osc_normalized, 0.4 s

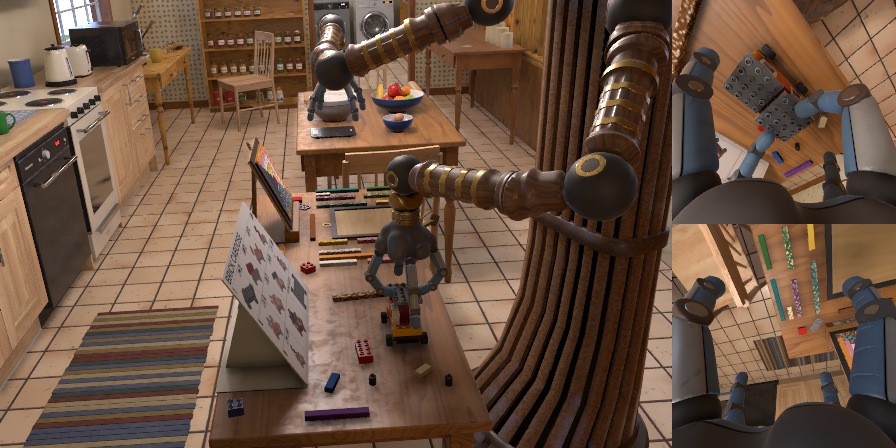R 259 -852 1074, 0 0 -100, 98 18 0, 195, tips 0 -110 179, 109 0 179, 0 109 179, -109 0 179. L 520 94 881, -1 0 -100, -94 35 1, 47, tips 0 34 164, 116 0 177, 0 -33 164, -119 0 176. Base. Camera 1150 1199 1598, -36 -85 -39, -91 41 -4

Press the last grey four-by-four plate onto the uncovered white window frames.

[0.000, -0.002, -0.002, 0.000, 0.000, 0.000, -1.00, 0.000, 0.000, 0.000, 0.000, 0.000, 0.000, 0.000, 0.000, 0.000, 0.000, 0.000, 0.000, 0.003, 0.016, -0.033, 0.000, 0.000, 0.000, 0.67, 0.000, -0.003, -0.007, 0.000, 0.000, 0.000, 0.000, 0.000, 0.000, 0.014, 0.000, 0.003, 0.000, 0.000, 0.000]
